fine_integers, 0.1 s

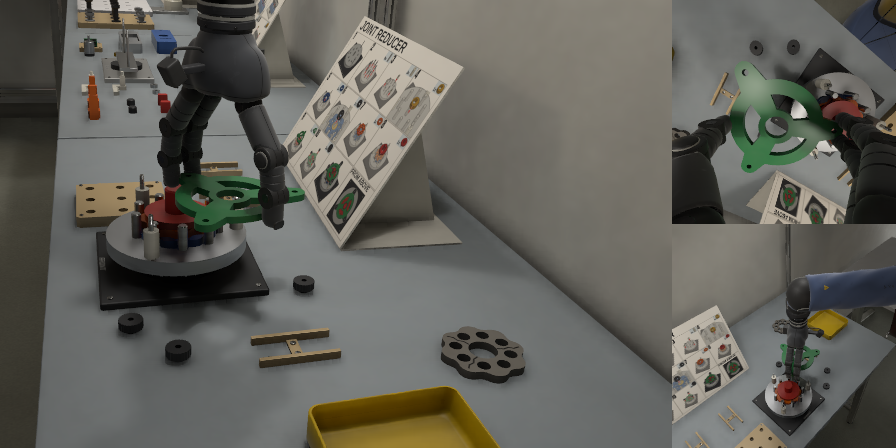R 499 -584 146, 0 -1 -100, -22 98 -1, 135, tips 0 -79 178, 15 78 178, -15 78 178. Base. Camera 140 -1259 450, 56 72 -41, 81 -58 8
49868,-58413,14559,-3480,31185,-87,13455,0,-7929,17772,1517,7794,17840,-1517,7759,17833,0,0,0

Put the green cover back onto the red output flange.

49226,-53387,14664,-3508,31201,80,11995,0,-6770,17979,1517,6903,18000,-1517,6867,17990,-1,7,0
